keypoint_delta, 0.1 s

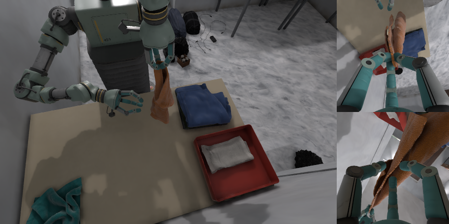R -99 658 355, 97 17 -16, 16 0 99, 31, tips 0 -23 147, 20 12 146, -21 12 146. L -9 407 373, 7 100 -4, -35 6 93, 1, tips 0 8 147, 7 -5 148, -4 -8 147. Base. Camera 897, 4 90 44, 100 -5 0

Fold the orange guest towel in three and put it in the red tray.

R523503494499500495500500504t500500500i500500500m500500500 L500500500487502534513498466t500473482i466521468m529522471 B500500500
